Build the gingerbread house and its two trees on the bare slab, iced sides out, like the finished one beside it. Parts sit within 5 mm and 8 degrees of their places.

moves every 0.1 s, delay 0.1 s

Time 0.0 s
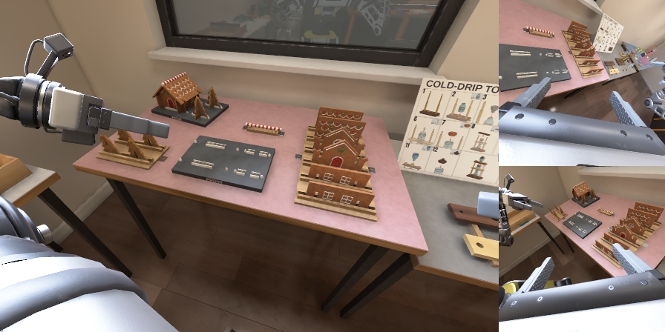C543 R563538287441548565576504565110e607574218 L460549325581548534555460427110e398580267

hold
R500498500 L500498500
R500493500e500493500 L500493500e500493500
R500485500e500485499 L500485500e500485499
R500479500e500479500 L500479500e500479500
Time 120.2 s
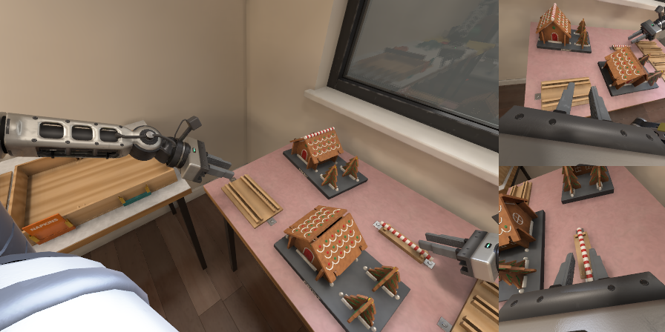C543 R613628316455564563582502557028e616553224 L487597350579557521526500404028e391534299

hold
hold
hold
hold
R496506505
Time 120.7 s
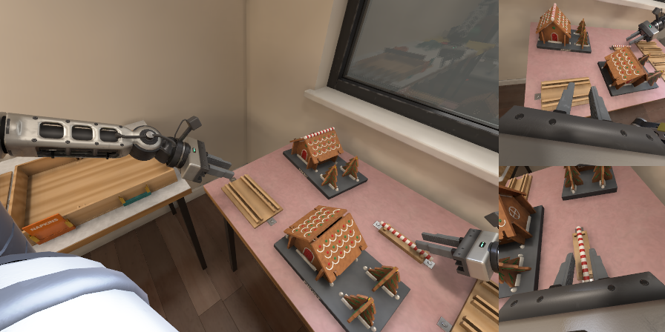C543 R613629317454564562580500560028e615555227 L487597350579557521526500404028e392534299

R492511510
R490513511
R493511510
R494510508
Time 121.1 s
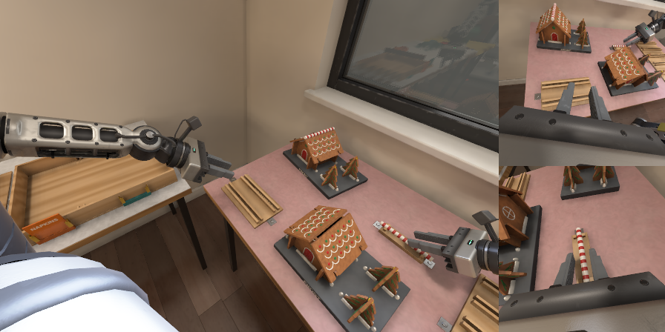C543 R610633320454564562580500560028e612558230 L487597349579557521526500404028e392534299

R495507508
R496505505
hold
hold
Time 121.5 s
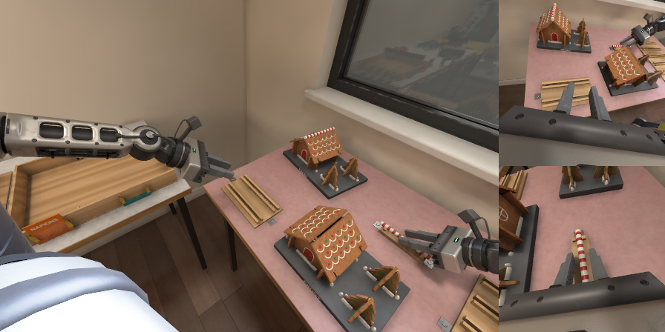C543 R607636323454564562580500560028e609561234 L487597349579557521526500404028e392534299

R501499499500500500480
hold
hold
hold
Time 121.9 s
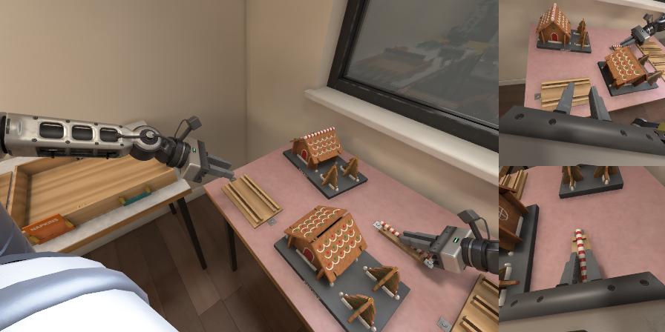C543 R608636323454564562580500560011e609561234 L487597350579557521526500404028e392534299

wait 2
R500487501501502501500
R500474503502504503500
R498468505505508505500
R496469507508512507500
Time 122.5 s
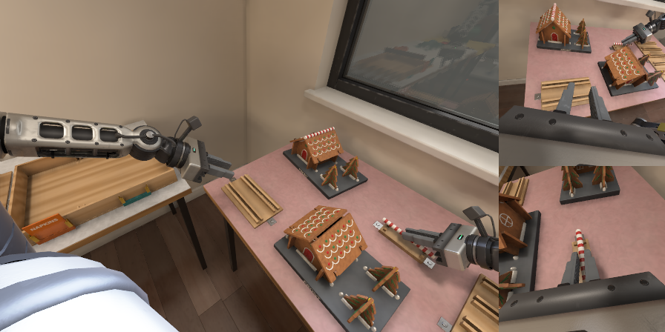C543 R608631323455562564582501557011e612557231 L487597350579557521526500404028e392534299

R494470508509514507500
R492471509509515507500
R488472511509515506500
R486474512508516504500
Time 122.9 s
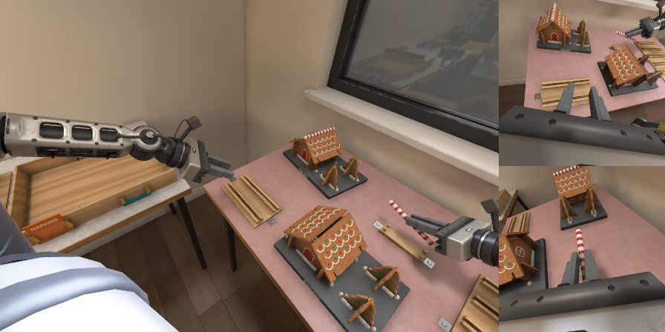C543 R605618327464550579592503540011e617555221 L487597350579557521526500404028e392534299

R483476512506517503500
R480479510505517503500
R477481509504518501500
R476484507502519500500e496507507
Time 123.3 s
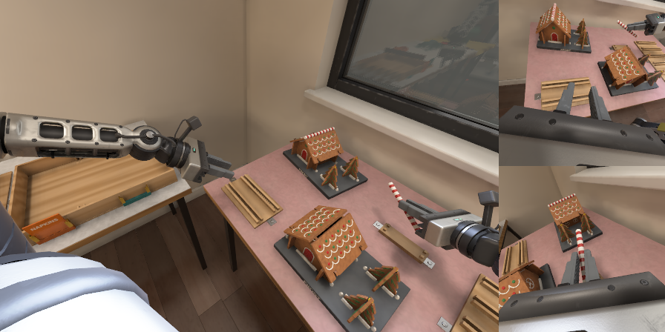C543 R598607332482540590598505517011e618555217 L487597350579557521526500404028e392534299

R475486505501518500500
R475490501499518500500
R474492499498519500500
R473494498497519500500
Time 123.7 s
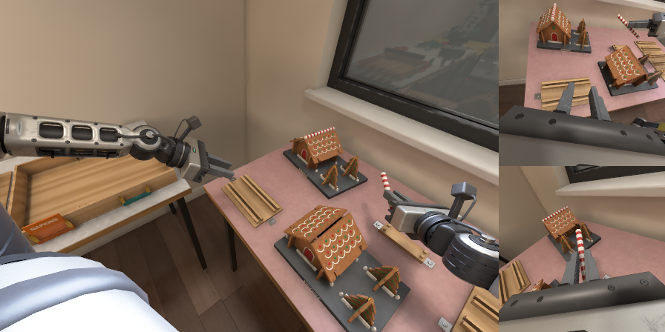C543 R587601334507539592599506490011e615558222 L487597350579557521526500404028e391534299

R474496495496518500500
R475497493496518500500
R475499491495518500500
R475500490494518501500
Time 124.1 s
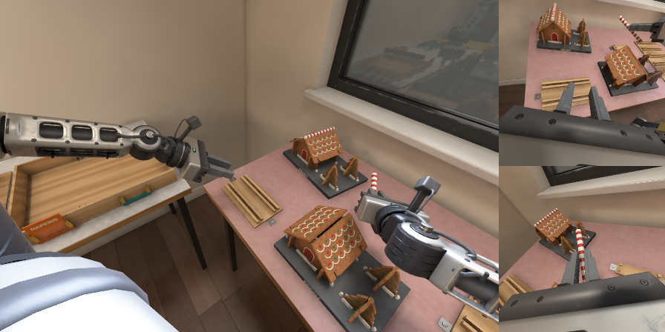C543 R575599332531543585593505464011e608564233 L487597350579557521526500404028e391534299

R476501488494518502500
R476501487494518503500
R477502487493517503500
R477503486493517504500
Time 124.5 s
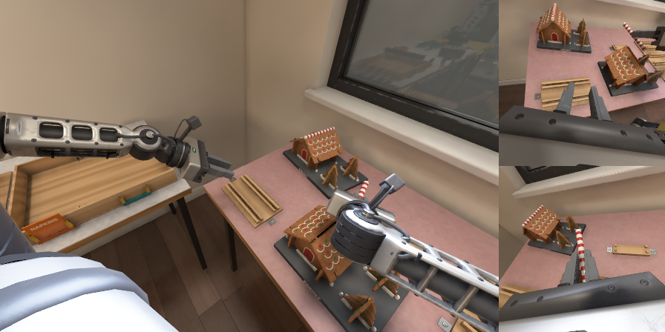C543 R564599327550552570580503440011e595570245 L487597350579557521526500404028e391534299

R478504485493516505500
R478505485493515505500
R480506486495511504500
R482505488497506502500
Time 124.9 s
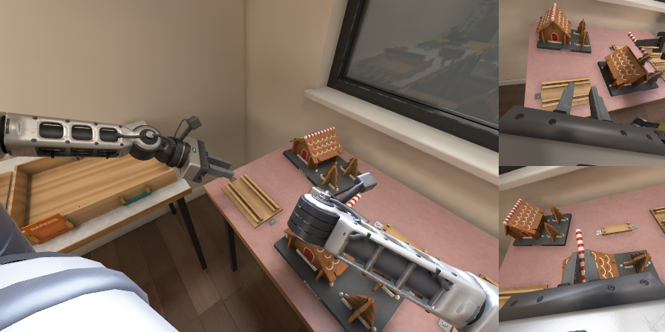C543 R555601320560562550564501423011e581574253 L487597350579557521526500404028e391534299

R490504493
R497501498
R500500500
R500500500
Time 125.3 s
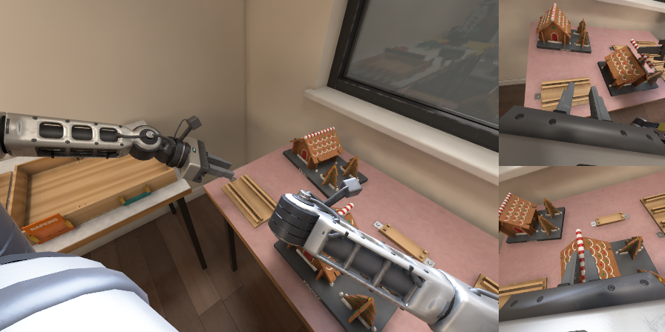C543 R550602317562564545559500420011e577576254 L487597350579557521526500404028e391534299

R500501500
R500505500
R500510499
R500513499
R500512500
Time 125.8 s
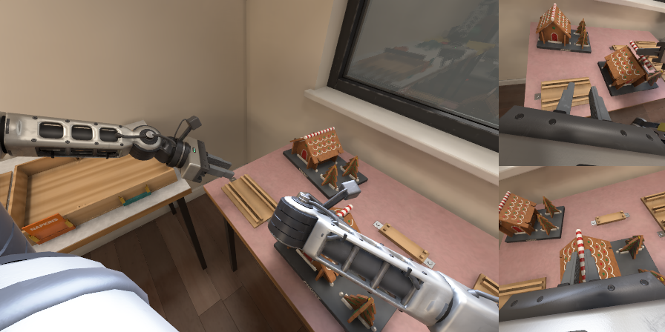C543 R550604317562564545560500420011e577576253 L487597350579557521526500404028e392534299

R500507500
hold
hold
hold
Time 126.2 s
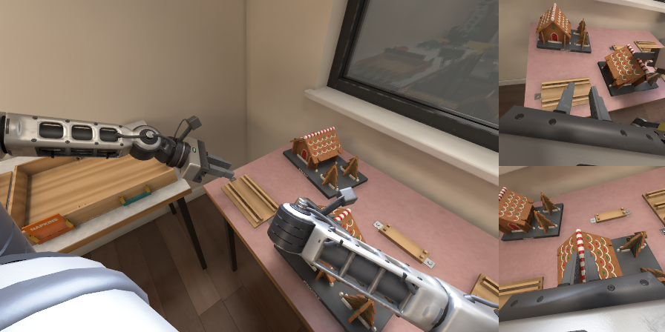C543 R550608317562564546560500420011e576578252 L487597350579557521526500404028e392534299

R500500500500500500517
hold
hold
hold
hold
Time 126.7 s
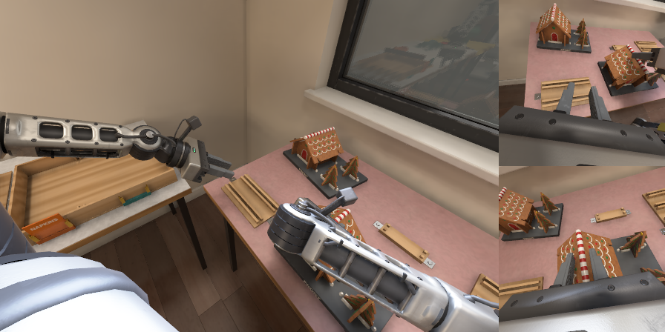C543 R550608317562564546560500420028e576578252 L487597350579557521526500404028e392534299

hold
R493493497500500501500e500494505
R487486493500499501500e507469520
R490484489499497502500e515463520
R497486487497494505500e519478505
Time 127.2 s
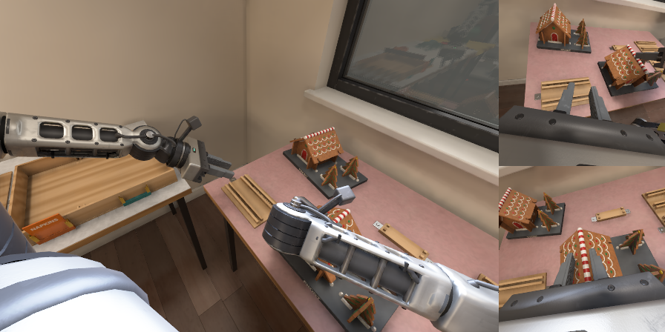C543 R546604315560564547561501421028e577572256 L487597350579557521526500404028e392534299

R505490483496491509500e527492488
R512492480495488510500
R523494476495488508500
R534493472497490506500
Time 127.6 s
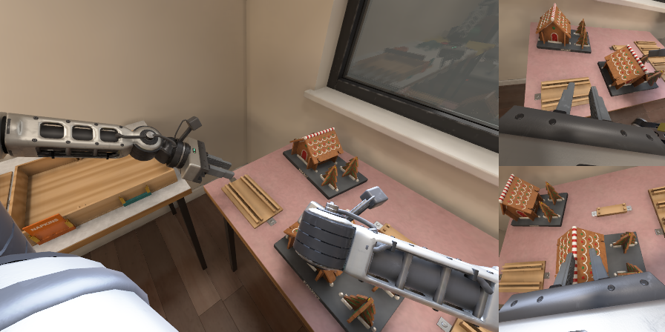C543 R550600307545574550572504430028e589566253 L487597350579557521526500404028e392534299

R542493471499494502500
R546494472502499498500
R549496475504502496500
R551497477505504494500
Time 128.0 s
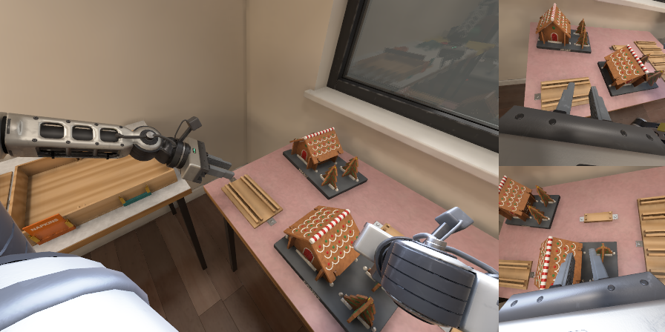C543 R568597295540574553576505435028e608561235 L487597349579557521526499404028e392534299

R553498480505506492500
R554499484506507490500
R550500488506508490500e509496463
R542502490505508491500
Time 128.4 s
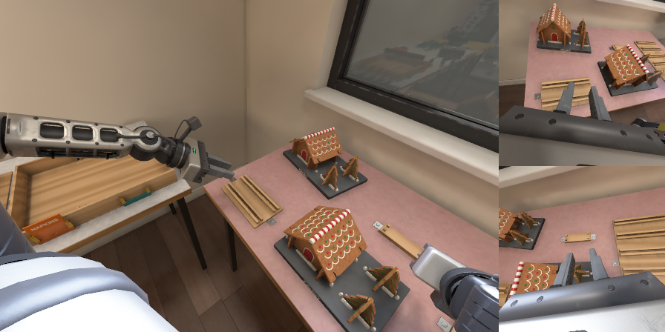C543 R591596287553564555571502429028e618556215 L487597350579557521526500404028e392534299

R526502494503505493500
R510501498
hold
R500500500500501500500
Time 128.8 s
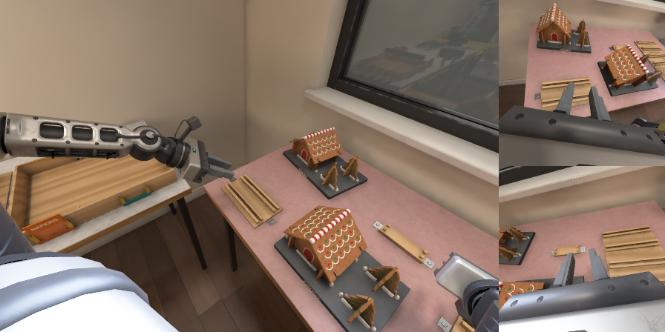C543 R600597285561557554566500425028e619556207 L487597350579557521526500404028e392534299

hold
hold
hold
hold
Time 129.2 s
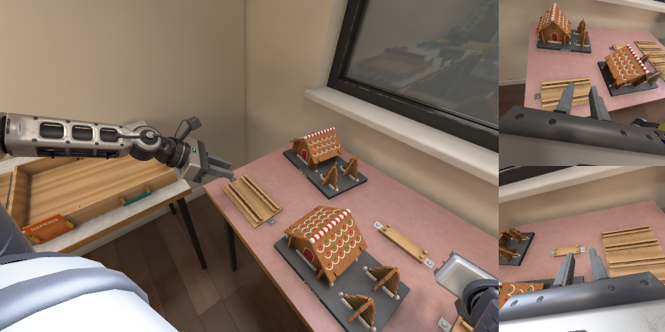C543 R600597285562557554566500425028e619556207 L487597350579557521526500404028e392534299

hold
hold
hold
hold
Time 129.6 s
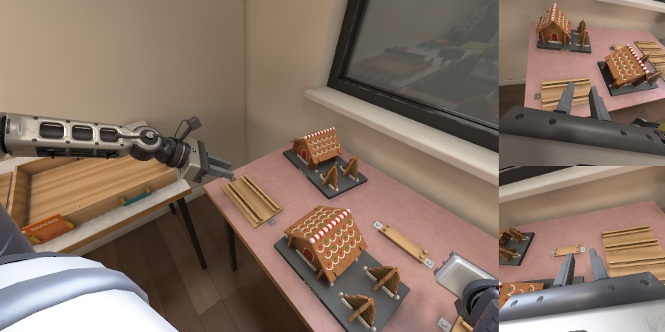C543 R600597285562557554566500425028e619556207 L487597350579557521526500404028e392534299

done
